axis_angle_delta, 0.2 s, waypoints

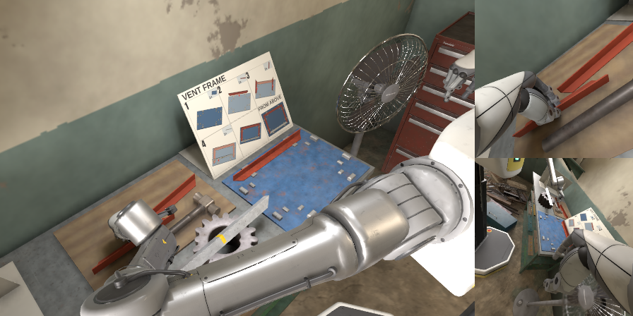R 346 -431 264, 0 0 -100, 31 95 0, 31, tips 13 18 134, 16 83 136, 7 47 80, -11 44 71. L 525 561 31, 0 -1 -100, -97 -24 0, 0, tips 17 -44 134, 26 -57 135, 7 -58 134, -11 -45 62. Base. Camera -77 603 834, 63 -38 -68, -52 -86 0

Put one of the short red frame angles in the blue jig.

right position: 0.0 0.0 0.0; gripper: 3.2; thumb: 0.0 -0.1 0.1; index: 0.0 0.0 0.0; middle: 0.0 0.0 0.0; ring: 0.0 0.0 0.0
left position: 0.0 0.0 0.1; gripper: 0.1; thumb: 0.2 -2.1 -0.9; index: -0.3 1.1 -0.5; middle: -0.1 0.9 -0.5; ring: 0.0 -0.1 -0.1
base: 0.0 0.0 0.0
